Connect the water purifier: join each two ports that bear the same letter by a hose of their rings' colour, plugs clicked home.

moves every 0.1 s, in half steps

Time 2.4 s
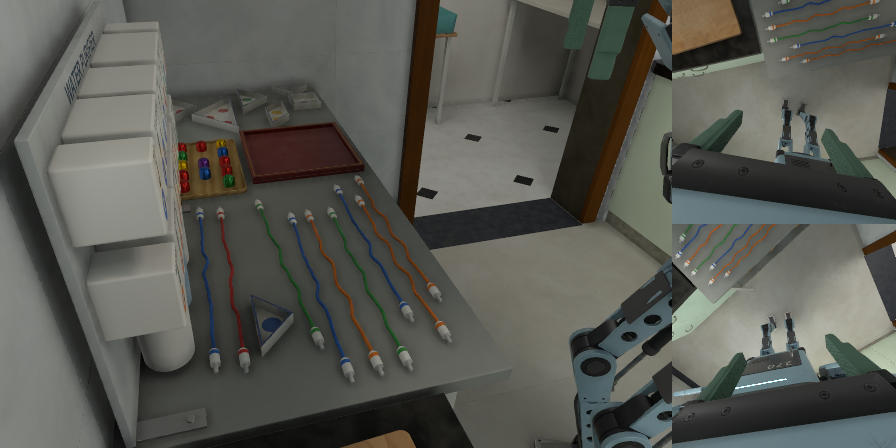C534 R610520472501600500515500599110e632490541 L573542396501600500515500599110e603503327

hold
R497508499e468528501 L498510501e478532499
R494526501501500497500e419580498 L496528500499500498500e443586503
R482554504499500491500e406608497 L493548500500500496500e424626507
R468578506497500488500e428606502 L492554498e426638513
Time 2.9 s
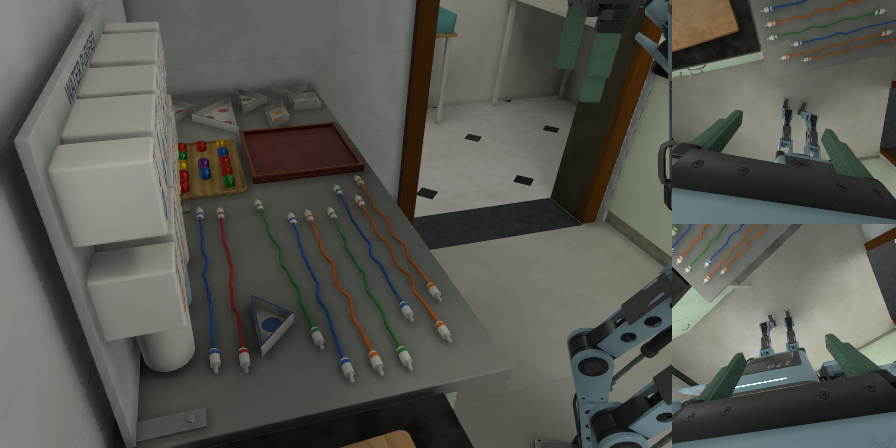C534 R607529472505600499515500599110e619504541 L572550397503600500516500599110e593519327

R470584505497500488500e452590506 L499548498e445616513
R479580504498500489500e464578506 L507540500499500503500e469576507
R485560502499500491500e476562503 L507528500e488542503
R491538501e485544498 L506514499501500502500e495526503
R496512500 L503502498501500502500
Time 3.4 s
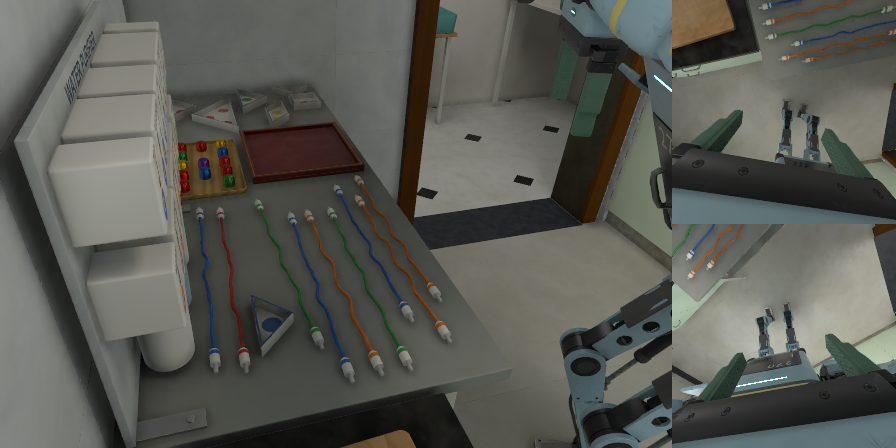C534 R602546473513599498515500599110e610524542 L573558396501600500515500599110e585539329

hold
hold
R500504500499500498500
hold
R498502501
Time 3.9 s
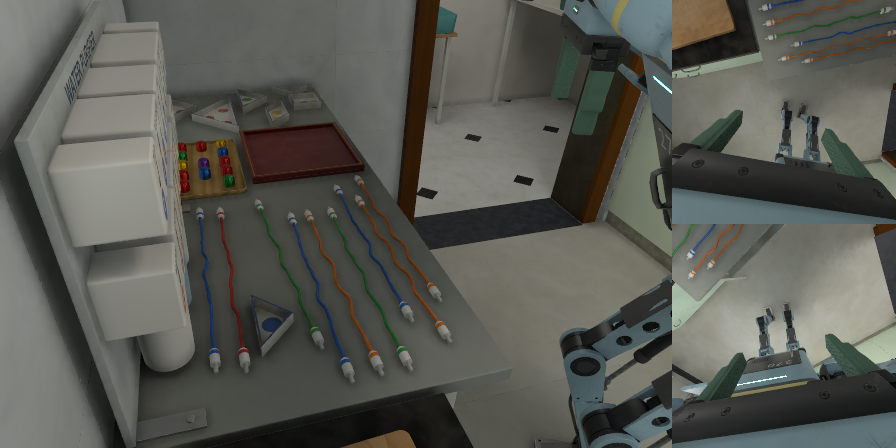C534 R602545473513599498515500599110e610524542 L573558396501600500516500599110e585539329

R493508500503506501500
R481522500504516500500
R467538499509528499500
R453556503513540499500
R444572509517550501500
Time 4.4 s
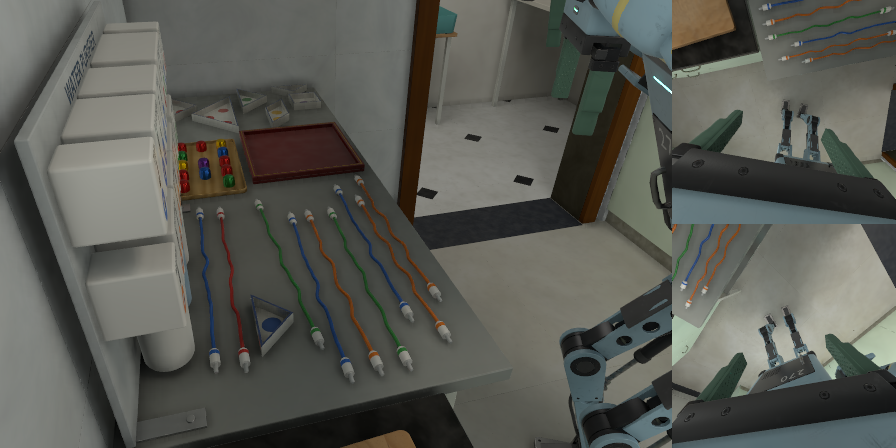C534 R594555474513599503538492592110e608526541 L573558396501600500516500599110e585539329

R437588516522558505500e486518497
R434602522526564508500e488516496
R433612532527566509500e486520497
R437618543531566512500e482530497
R442622555534566517500e482528494
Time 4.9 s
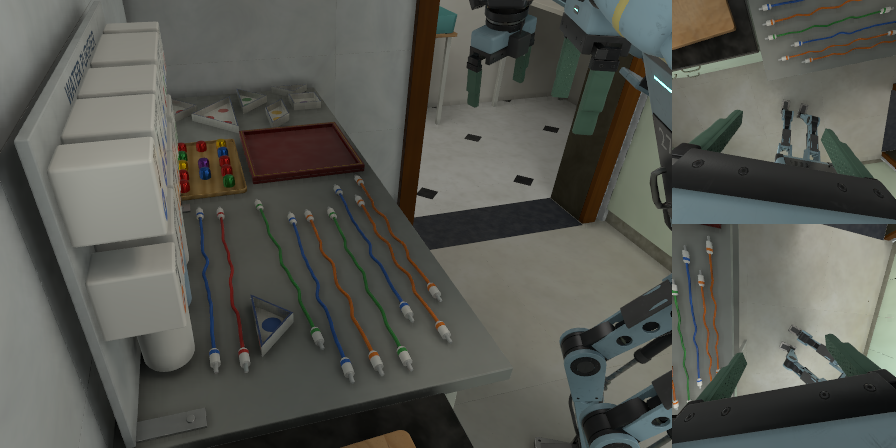C534 R577584482513597521584478549110e604532540 L573558396501600500516500599110e585538329

R451622561535562518500e483530496
R461616566534556521500e486526497
R470606570533548522500e489522497
R478594570530540522500e490524499
R485578563527534521500e491524501
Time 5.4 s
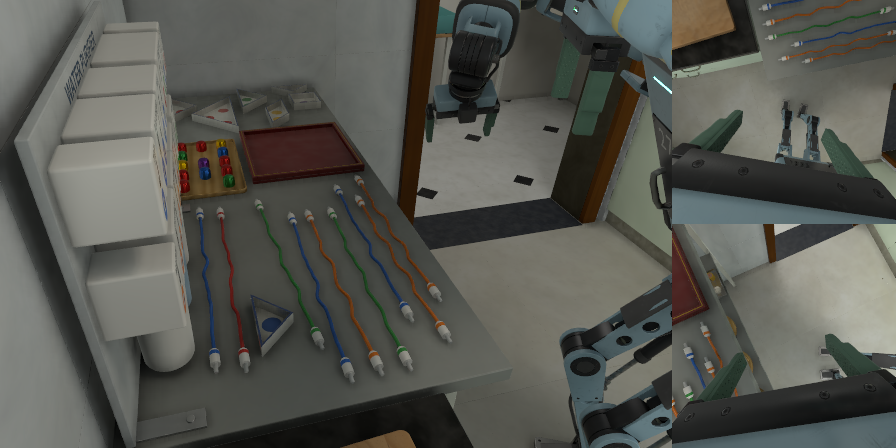C534 R568613500510589545599489499110e600539539 L573558396501600500516500599110e585539329

R492564555523526519500e492520498
R494548544517518516500e496514500
R497534530511512510500e497508499
R499516517506506506500
hold
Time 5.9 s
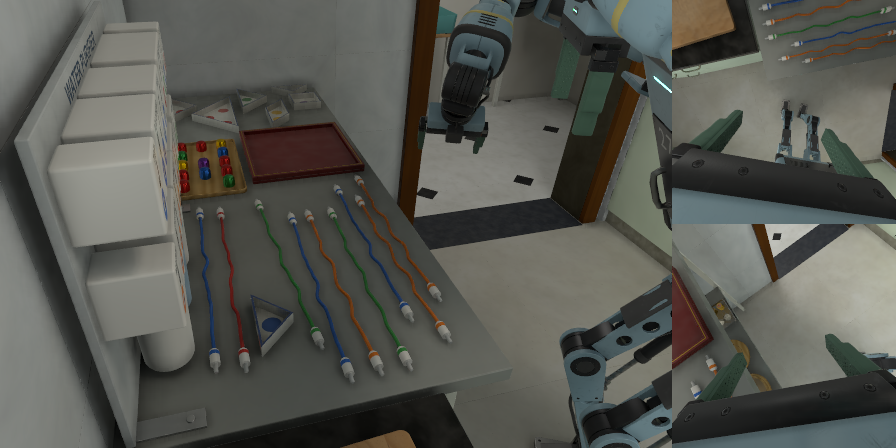C534 R567623509508584554599500486110e599543539 L573558396501600500516500599110e585539329

R500500500500500500500
hold
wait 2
L498504504499496498500
L493512507497490499500
L487522510494482499500
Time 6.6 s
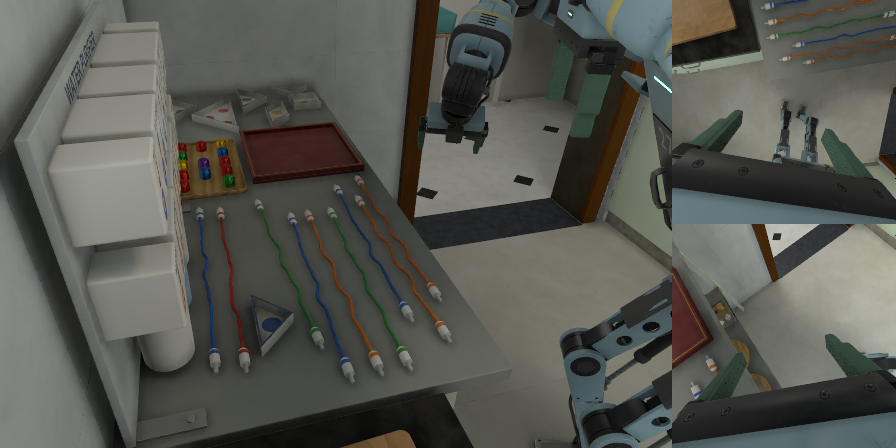C534 R567623509508584554599500486110e599543539 L572560397501600499510501599110e584539330

L483534515493474500500e491500515
L478544521490464499500e490496518
L474554523488458500500e485498526
L472562522485452502500e483500529
L469574519483448506500e482502532
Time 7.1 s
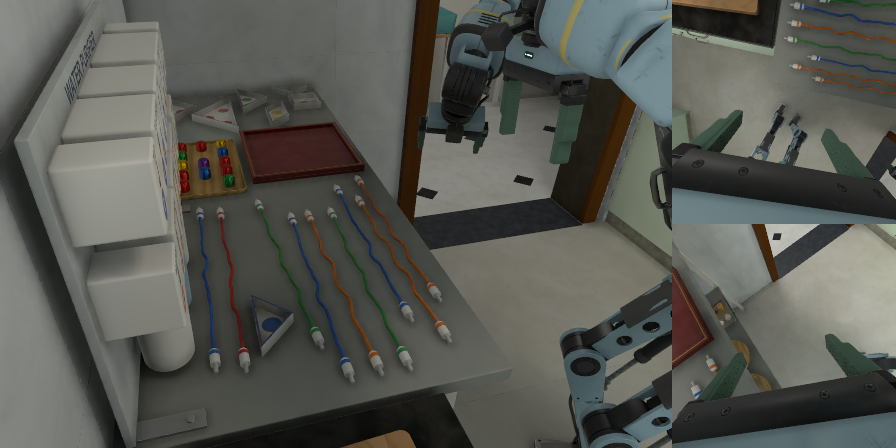C534 R567623509508584554599500486110e599543539 L566574403504599487472513595110e581539335

L468580517482444509500e482504532
L468584513480442513500e482504535
L470588505479442515500e483502537
L471590499478442521500e483506537
L472588494479446523500e484506536
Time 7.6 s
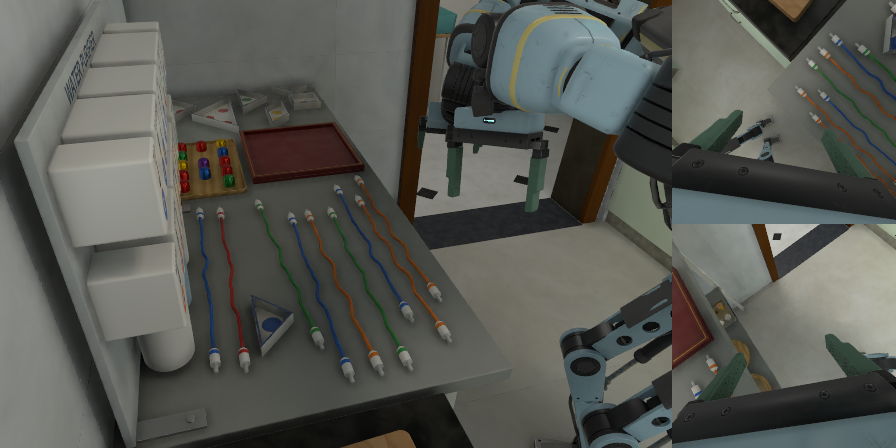C534 R567623509508584554599500486110e599543539 L558598404502595468426522563110e576540345

L475584487480450524500e486506535
L475574483481454526500e488504531
R500500500 L477568479482458528500e488508531
L481560477484466527500e491506527
L484550477487472525500e493504523
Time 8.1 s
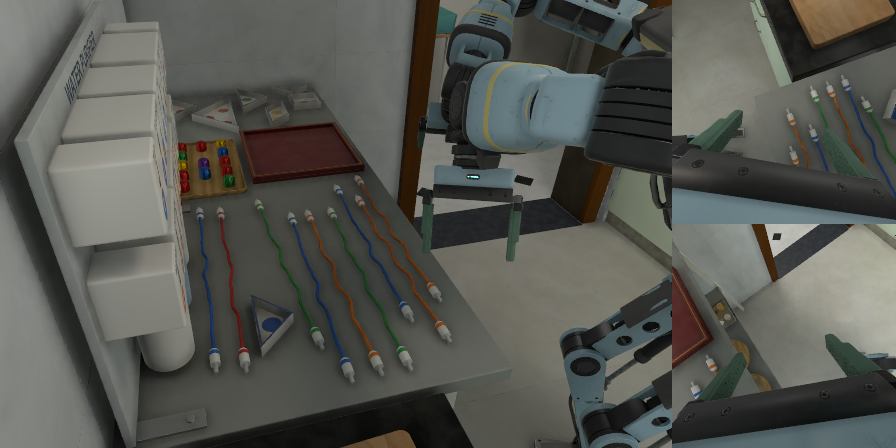C534 R567623509508584554599500486110e599543539 L552617398495587451404510526110e572542354

L486538481491478520500e496500517
L491528485493482516500e496502517
L494518490495488510500
L497508495
L499502498499500503500
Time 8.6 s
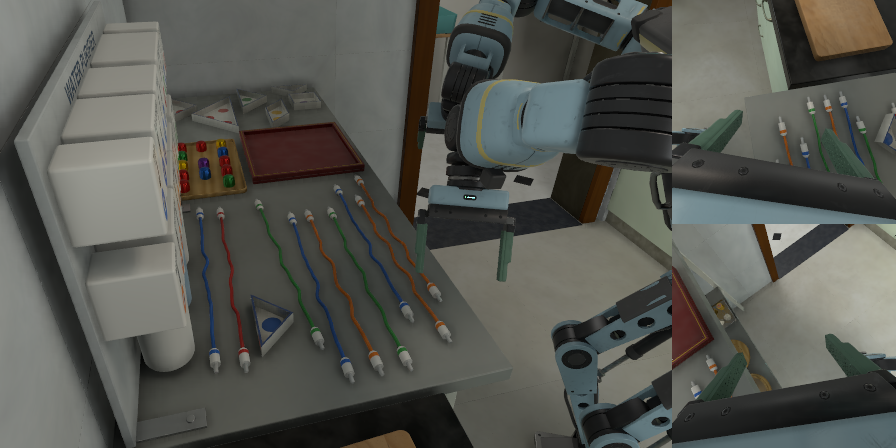C534 R567623509508584554599500486110e599543539 L550623395493584446401501515110e571542357

hold
L500500500500500500500
hold
B502499502
B509495510
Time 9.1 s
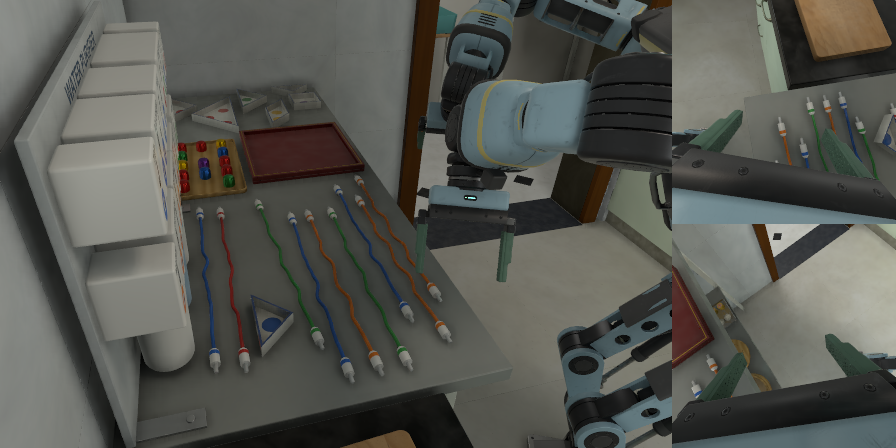C534 R566623509508584554599500486110e598543539 L550623395492584446401500514110e571542357

B519489522
B531483534
B542479545
B550475553
B554473558
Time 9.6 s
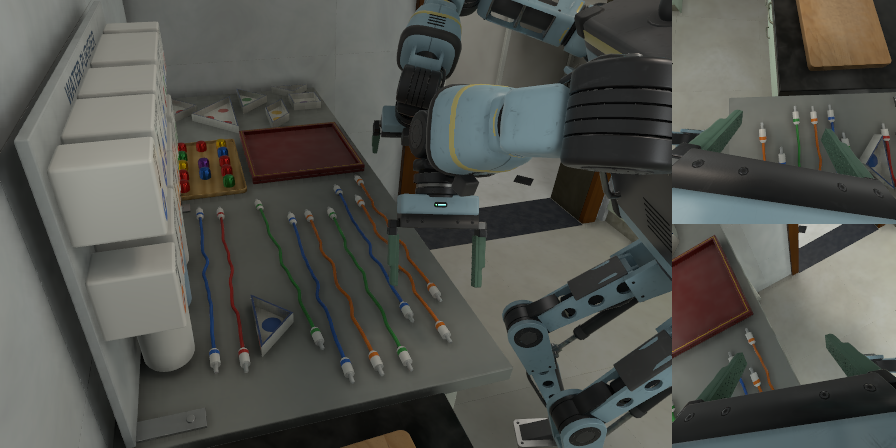C534 R536623504499584554600500502110e568543539 L538623389501584446400500499110e566542355

B556472561
B555473561
B552474557
B546477551
B538481542
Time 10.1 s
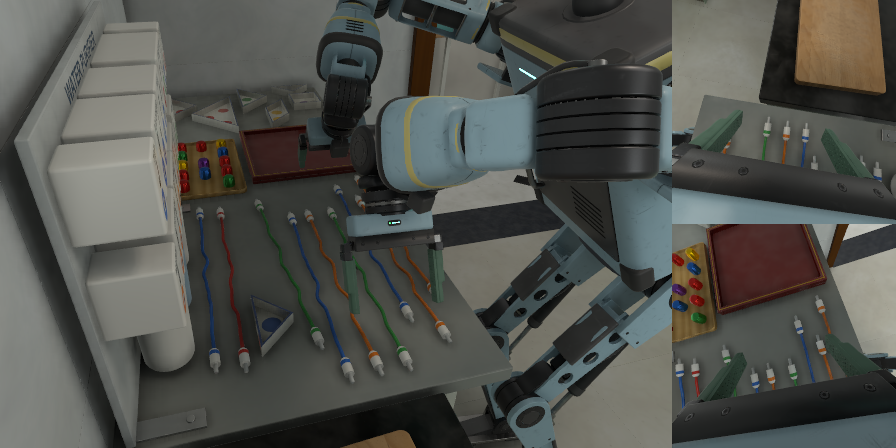C534 R498623490488584553597500523110e521543530 L524623378512584447403500478110e558542351

B528485531
B516491518
B505497507
hold
hold
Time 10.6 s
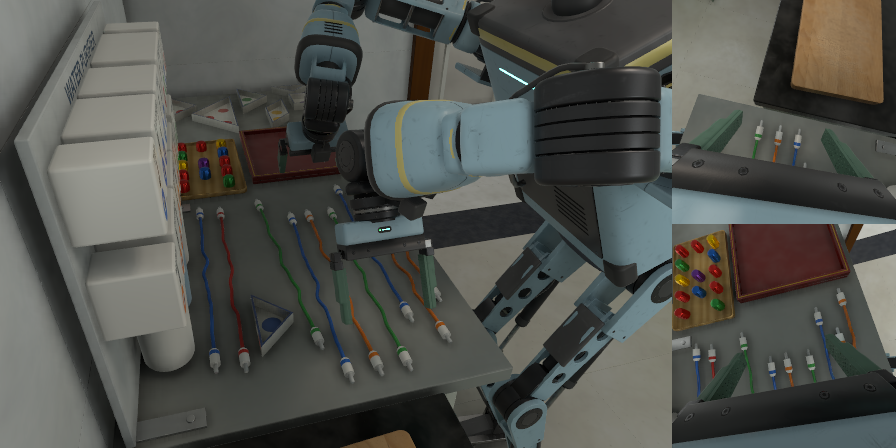C534 R491623486485584552596500527110e507543526 L522623375515584448404500473110e557542349

hold
hold
hold
hold
R502514485500500500460 L497514514500500500460
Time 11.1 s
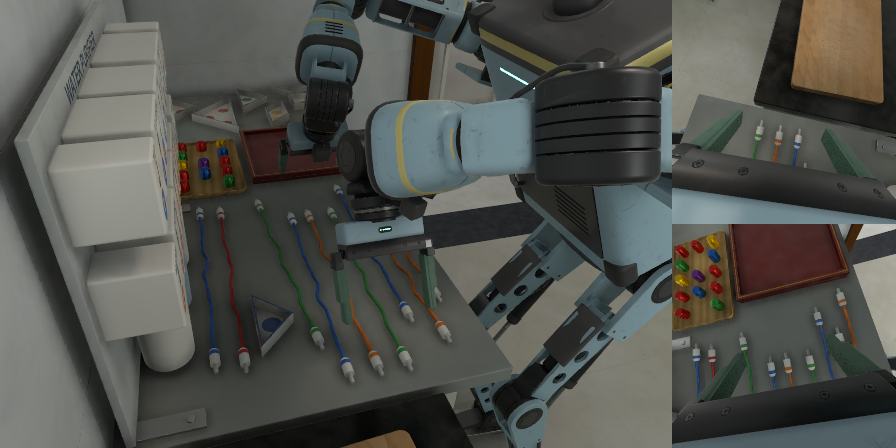C534 R491623485485584552596500527110e508543526 L522623375515584448404500473110e557542349

R502530468500500500460 L488530531500500500460
R502542458500498500460 L483542541500498500460
R503544456500498500460 L482544544500498500460
R505538459500500500460 L486538539500500500460
R504528469500500500460 L490530530500500500460
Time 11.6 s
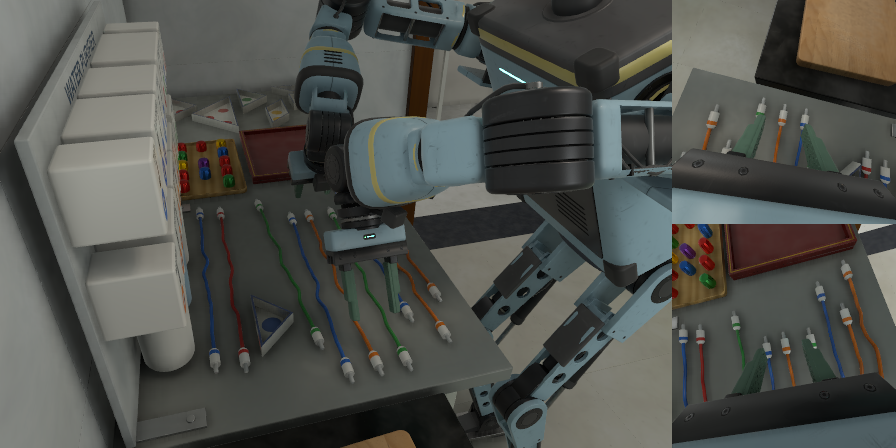C534 R491633475485584553596500528042e506550514 L518633386515584447404500472044e549550358

R503520479500500500472 L494520520501498502470
R500514486 L495514515
R499508491 L496508509500500500500
R500504496
R502502499
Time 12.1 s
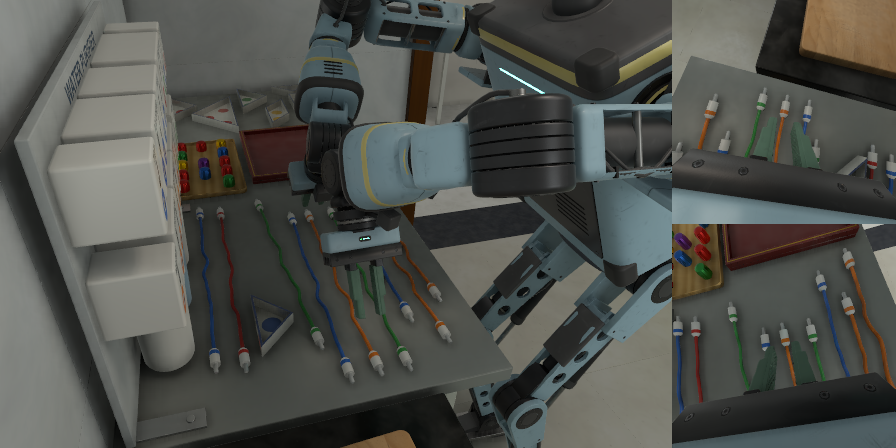C534 R492636472485584553596500528021e506553510 L517636388516584448404500471021e547552361

L500500500
hold
hold
R495520515498498501500 L503514486
R490540530 L506526472
R489550532 L508536464500502500500
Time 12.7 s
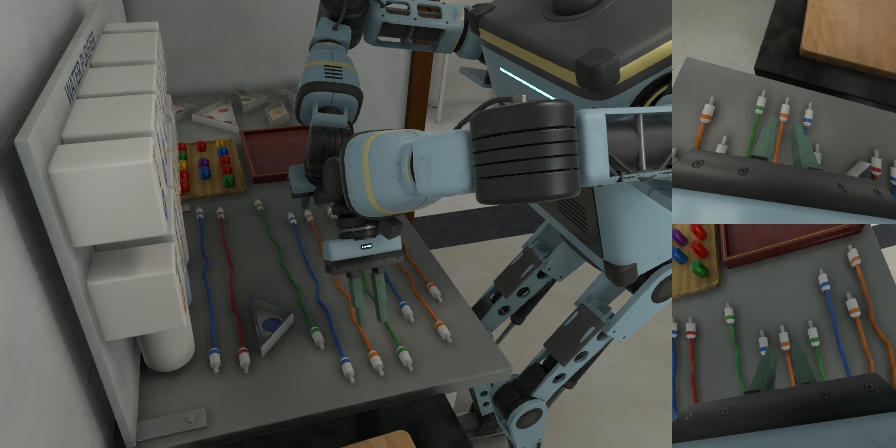C534 R491641475484584552596500529021e505555513 L518639386516584448404500471021e548554359

R492548526 L509540461
R497540514500498500500 L508542471
R499528506 L506538482
R498516501 L502528492
R500510500 L501520497
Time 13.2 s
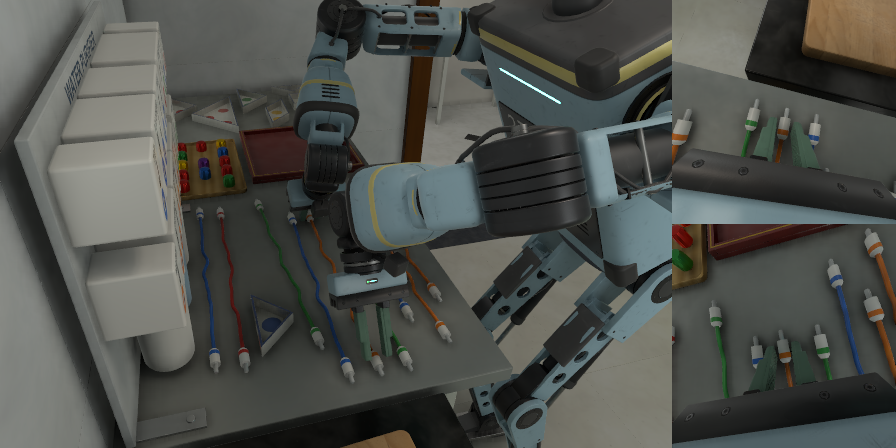C534 R490650479484584552596500529021e504561514 L519649379515584447404500472021e549559356

R500504500 L499512498
L499508498
hold
hold
R501500502500500500478 L501500502500500500479
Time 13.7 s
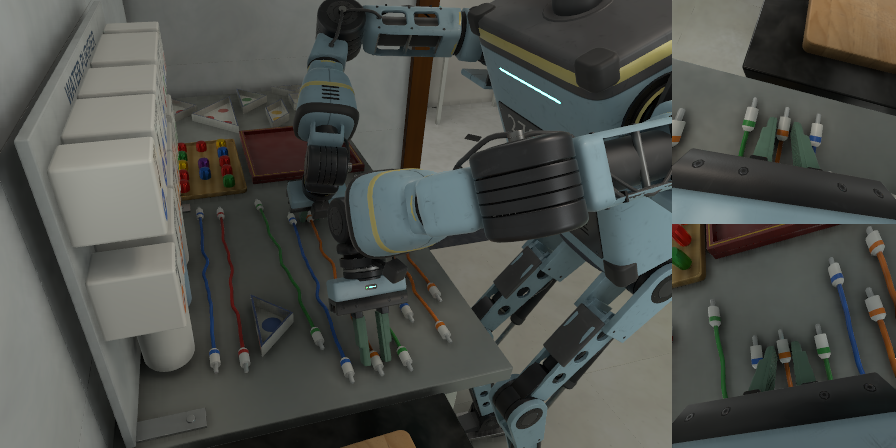C534 R490650479484584552596500529021e504561514 L519651379515584447404500472021e549560356

hold
hold
hold
R499498498 L500496500
R500484500 L500482500e502484499
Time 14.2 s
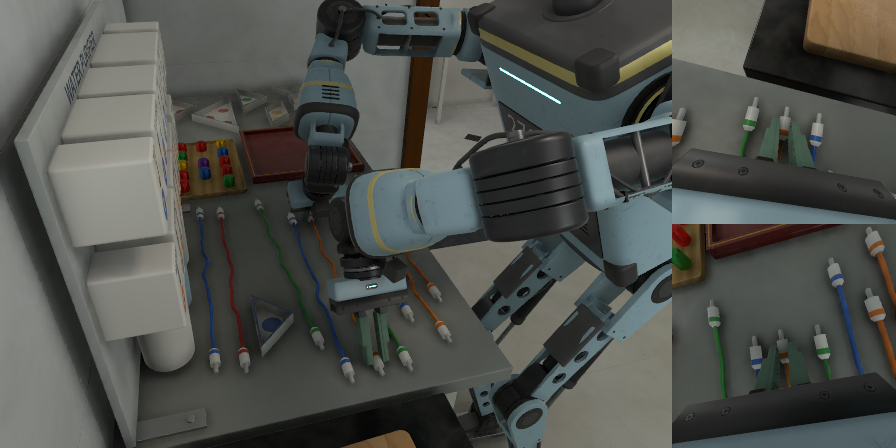C534 R490650479484584552596500529013e504561514 L519651379515584447404500472013e549560356

R500470500e502474503 L500470500e503474498
R500476500 L500476500
R500490500
hold
hold
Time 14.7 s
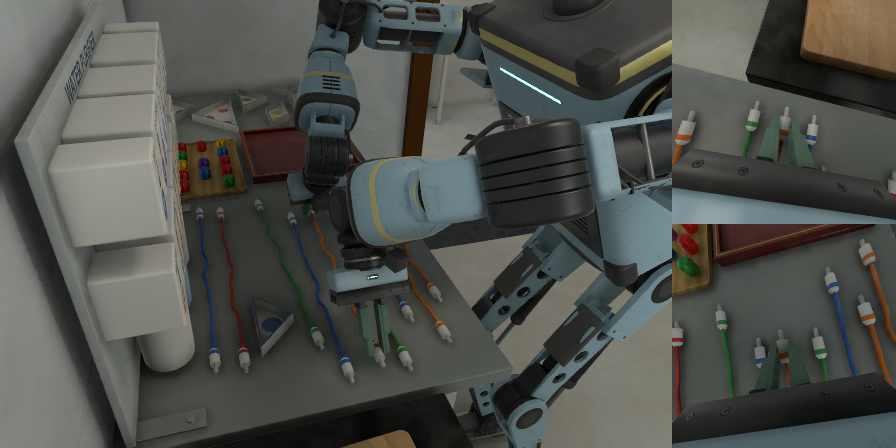C534 R490646479484584552596500530013e505557514 L519647379515584447404500472013e549557356

hold
R497482495500494500500 L496478498500508500500
R491464489500486500500 L490458492500516500500
R480452482500476500500 L478448488500524500500
R470450474500468500500 L467450485500532500500
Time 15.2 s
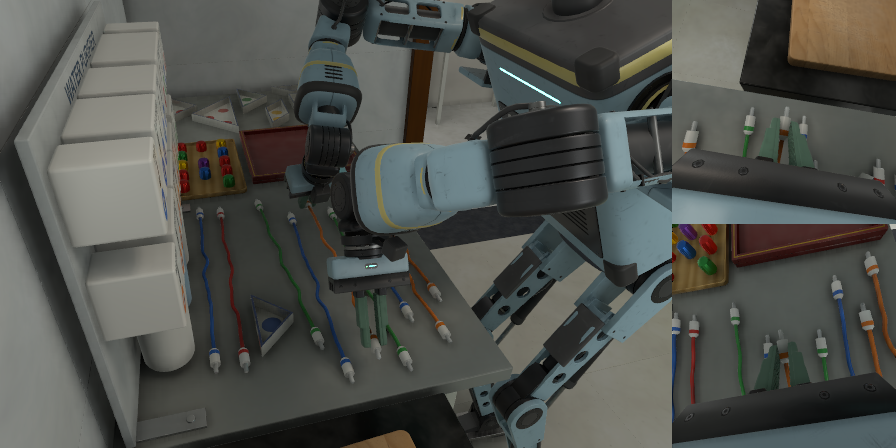C534 R488639477479584550592500539013e505553515 L517639377509584446401500483013e551552354

R466452467500464500500 L459452488500536500500
R466456464500464500500 L459456490500538500500
R468460463500464500500 L459460490500538500500
R470462462501462502500 L460462492500536500500
R472464459501464502500 L460464496500536500500
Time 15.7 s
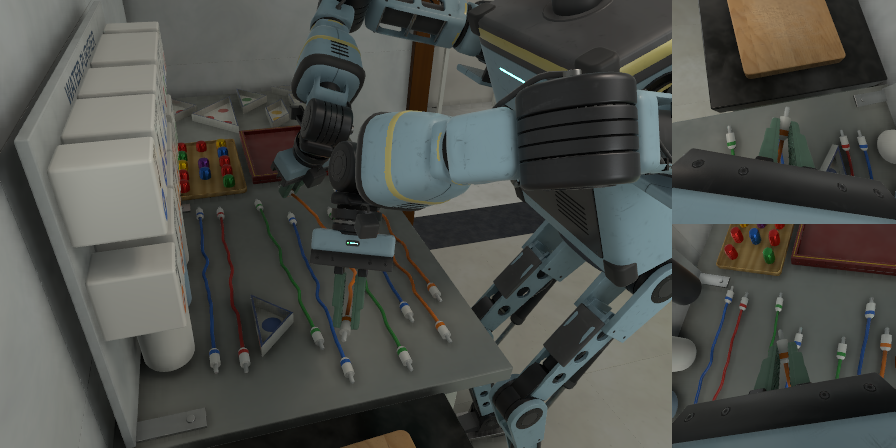C534 R479628467463584540573500568013e507546513 L506628375491584447402500518013e555544351

R473464456500464500500 L460466499500538500500
R474466457500464500500 L461466501500538500500e513476494
R476468458500464500500 L462466503500536500500
R479466454500464500500 L464466506500536500500
R479464452500464500500e508476490 L464466506498536501500
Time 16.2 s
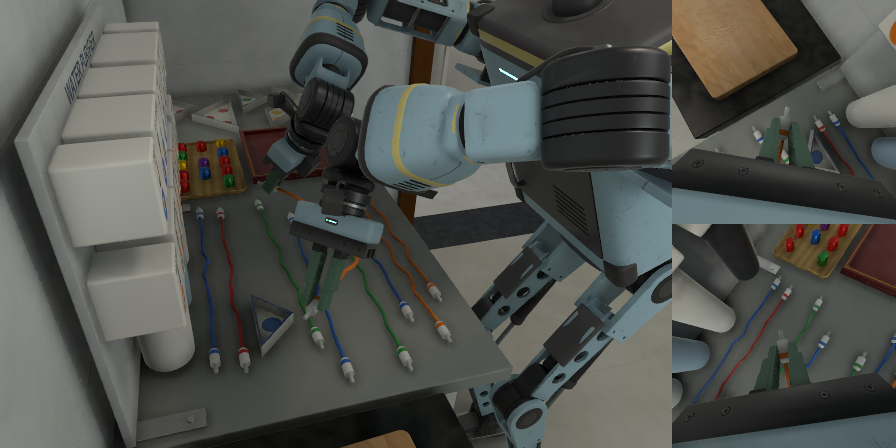C534 R472618455452584525546500589013e508542511 L495618375473584453414500551013e558539349

R482466452500464500500e507480489 L465468508500536500500
R484466451500464500500 L465466512500538500500
R487470452500464500500 L468468513500538500500
R488466451498464501500 L471466513501536502500
R490466450498464501500 L472466515501536502500
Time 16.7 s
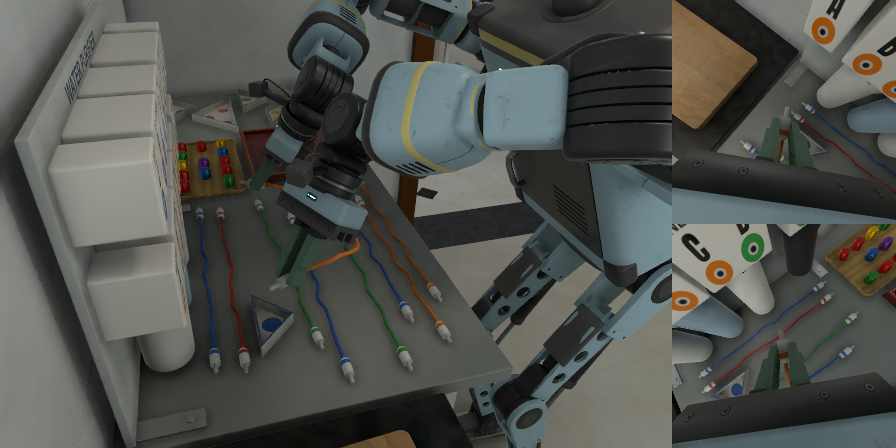C534 R468609442446584508514500599013e509538509 L486609378458584465436500577013e562536346

R492466449500464500500 L473466517500536500500
R494466449500464500500 L476468517500536500500
R494468449500466500500 L474468519500536500500
R486476450500468500500 L466474514500534500500e503494501
R473486456500472500500 L458484507500528500500
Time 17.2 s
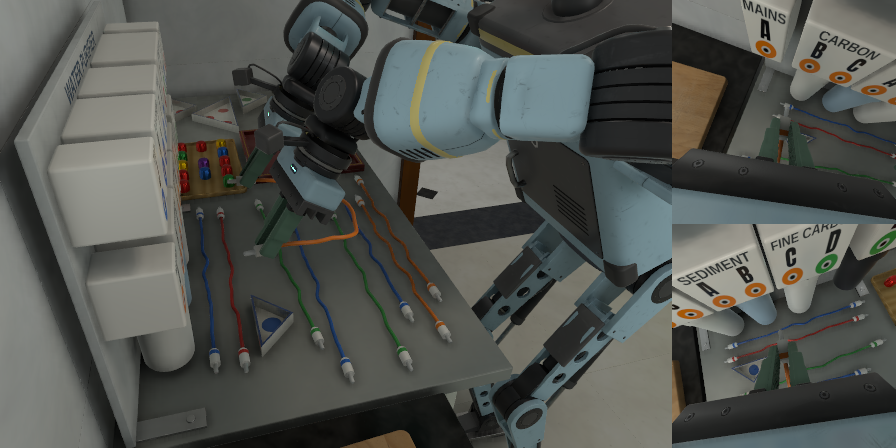C534 R466601427447584490481500598013e510537506 L478601382449584481465500594013e564534345

R461500468500484500500 L453500501500518500500
R457508480500494500500 L454510493
R465512489 L464512492
R477508493 L477506493
R488504496 L488504496
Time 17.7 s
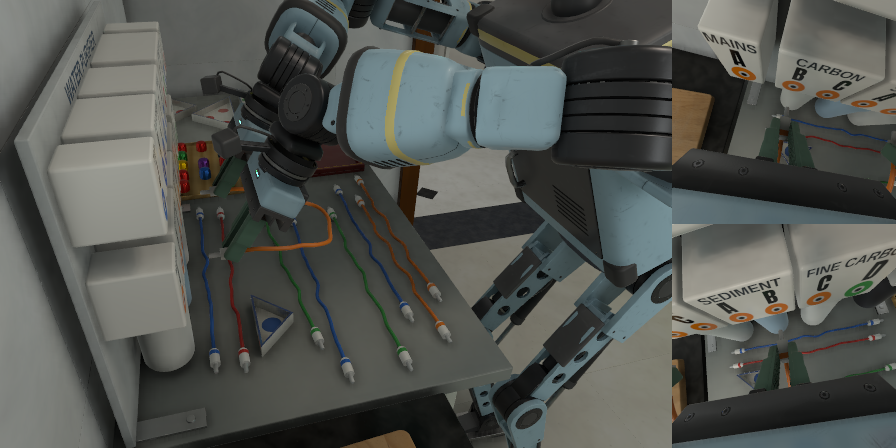C534 R456602422448584486474500596013e509542501 L468602381448584486473500596013e560538348

R493500500 L494502499
R496500500 L497502499
hold
L500500500
hold
L498500501
